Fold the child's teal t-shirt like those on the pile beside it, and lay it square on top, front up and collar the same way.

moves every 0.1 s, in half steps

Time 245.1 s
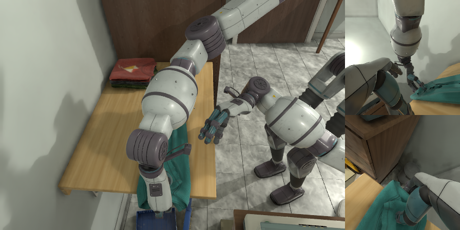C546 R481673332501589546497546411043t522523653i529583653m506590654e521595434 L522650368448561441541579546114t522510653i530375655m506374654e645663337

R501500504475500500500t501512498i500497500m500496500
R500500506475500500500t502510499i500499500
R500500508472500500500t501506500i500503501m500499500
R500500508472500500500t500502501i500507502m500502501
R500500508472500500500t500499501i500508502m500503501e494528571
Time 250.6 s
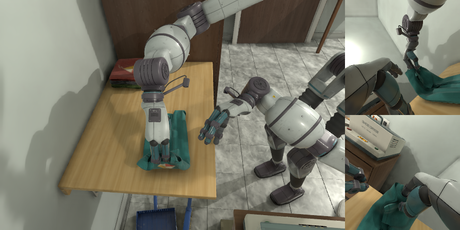C546 R482643350499599486496486401000t522550651i530570654m506568653e514603490 L521650368448561440541579546114t522510653i530375655m506374654e645663337

R494500506 B498501502
R487500510500502500500 B497502503
R483498514 B495503505
R479498518499502501500 B493503506
R473500524500504500500 B491504509
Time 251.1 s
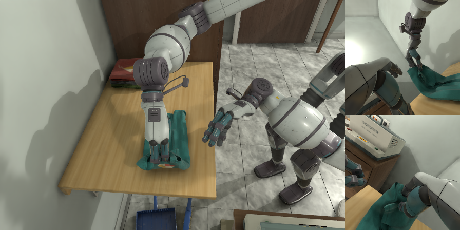C546 R481643349499599486497486401000t522550651i530570654m506568653e516603490 L524650366449562440540579547114t522510653i530375655m506374654e648663336

R467500529500504500500 B490505510
R463498531500504500500 B489506511
R459500532500506500500 B487506512
R456500535501506501500 B486507513
R453500541501506501500e498488524 B485507514
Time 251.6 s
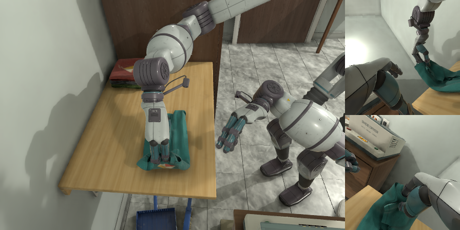C546 R482643350499599486496486401000t522550651i530570654m506568653e520602488 L535650359452562438538579548114t522510653i530375655m506374654e658663335

R452500542500506500500e498488524 B485508514
R450500541500506500500e498492524 B485508515
R449500542500506500500e500494523 B485508515
R449500542500506500500e500494523 B484508515
R450498541500506500500 B484508514
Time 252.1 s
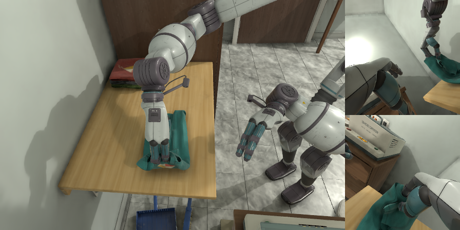C546 R482643349500599486496486401000t522550651i530570654m506568653e526600486 L548650352455562435535579550114t522510653i530375655m506374654e672663334

R453502541501506501500 B485507514
R454500539501506501500 B486507514
R454500536 B487507513
R457502534500504500500 B487506512
R463500531500504500500 B488505511
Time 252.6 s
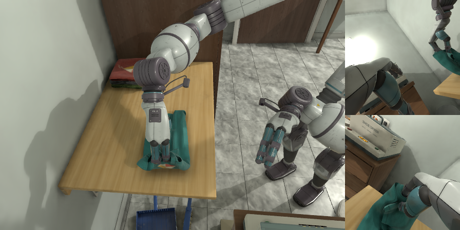C546 R482643349499599486497486401000t522550651i530570654m506568653e531599483 L559650346458562433533579552114t522510653i530375655m506374654e685663334

R467500529500504500500 B490505510
R471498525500504500500 B492505508
R477500517 B493504507
R483502511500502500500 B494503505
R489500508e497494506 B496502504
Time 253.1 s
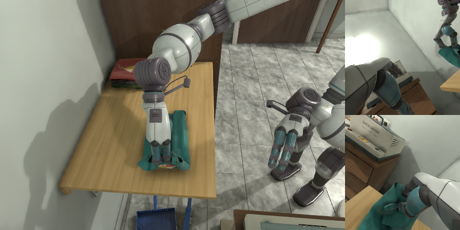C546 R483643349499599486497486401000t522550651i530570654m506568653e535599481 L566650343460562432532579553114t522510653i530375655m506374654e692663335

Re497492506
R496500501
hold
hold
hold
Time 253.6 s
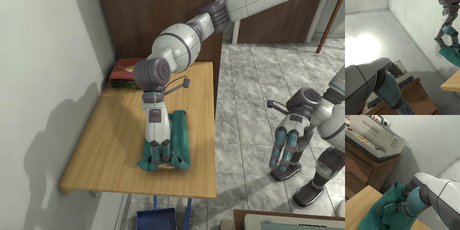C546 R482643349499599486497486401000t522550651i530570654m506568653e535598481 L566650343460562432532579553114t522510653i530375655m506374654e693663335

hold
hold
hold
hold
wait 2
Re504512496
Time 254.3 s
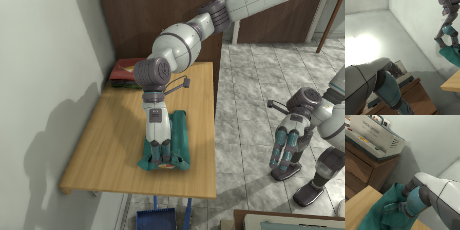C546 R482643349499599486497486401000t522550651i530570654m506568653e535598481 L566650343460561432532579553114t522510653i530375655m506374654e693663335

Re514536489
Re524554479
Re527560473
Re529558469
Re530560465
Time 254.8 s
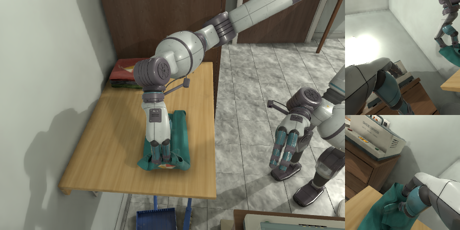C546 R482643349500599486497486401000t522550651i530570654m506568653e540610476 L566650343460562432532579553114t522510653i530375655m506374654e693663335

R499498499e531556461
Re533554456
Re536550454
Re536548451
Re537544447
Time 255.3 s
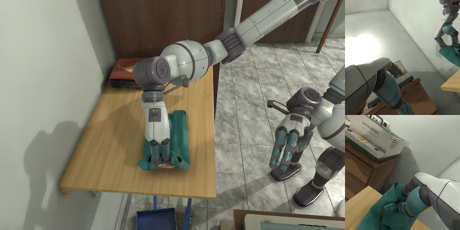C546 R482643349500599485497485401000t522550651i530570654m506568653e549623466 L566650343460561432532579553114t522510653i530375655m506374654e693663335

Re537542444
Re539536440
Re539532437
Re530522451
hold
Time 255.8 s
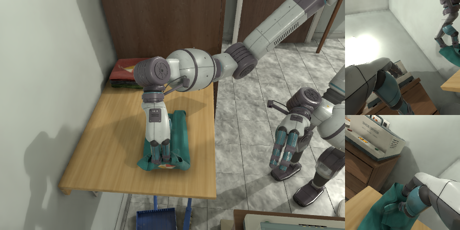C546 R482643349500599485497485401000t522550651i530570654m506568653e558632452 L566650343460562432532579553114t522510653i530375655m506374654e693663335

hold
hold
R500498500501500501500
hold
hold
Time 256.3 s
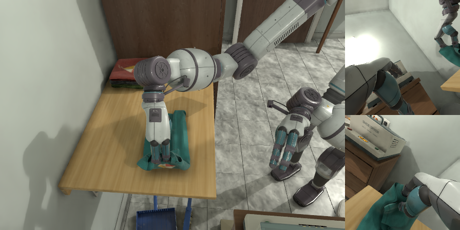C546 R482643349499599486497486401000t522550651i530570654m506568653e558632451 L566650343460561432532579553114t522510653i530375655m506374654e693663335

R500500500
hold
R500500503
R501494510497500500500
R501490521
R501486533496500499500
R501484538496500499500
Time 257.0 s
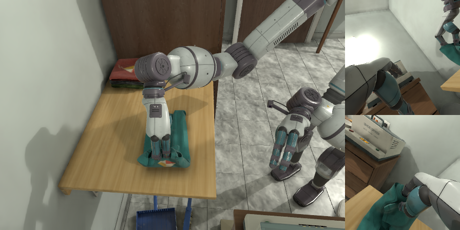C546 R482641353499599485497485401000t522550651i530570654m506568653e559633454 L566650343460561432532579553114t522510653i530375655m506374654e693663335

R501484544494500500500
R502486545494500500500
R502488551494500500500
R502490554492500500500
R504496558489500500500
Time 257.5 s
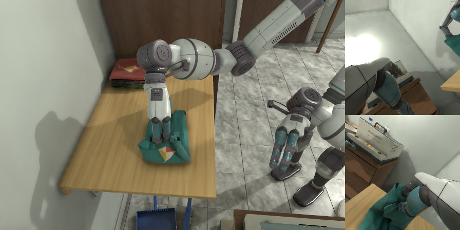C546 R483638364499598479497479402000t522550651i530570654m506568653e561637463 L566650343460562432532579553114t522510653i530375655m506374654e693663335

R504500561486500500500
R502508562486500500500e531530540
R504514561483500500500
R504522558483500500500
R502526557483500500500
